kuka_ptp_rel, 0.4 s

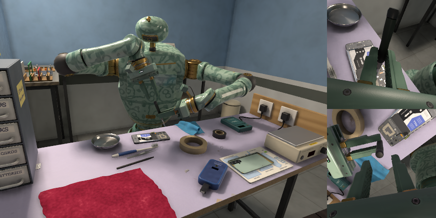R joints 116 27 -72 114 -113 100 -107, 481 -5 190, 11 39 -91, -23 -89 -40, 32. L joints 104 47 -94 105 -48 55 -91, 500 38 109, -23 -88 -42, -97 26 -2, 13. Torso joints 139. Base. Camera 1282 -34 419, -94 9 -34, 8 100 5

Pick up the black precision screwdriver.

R: PTP_REL {A1 -0.59, A2 -0.27, A3 -0.51, A4 -0.29, A5 -0.52, A6 -0.60, A7 0.03}
L: PTP_REL {A1 -0.08, A2 -0.12, A3 0.00, A4 -0.13, A5 0.00, A6 -0.01, A7 -0.04}
L: GRIP(10.3)
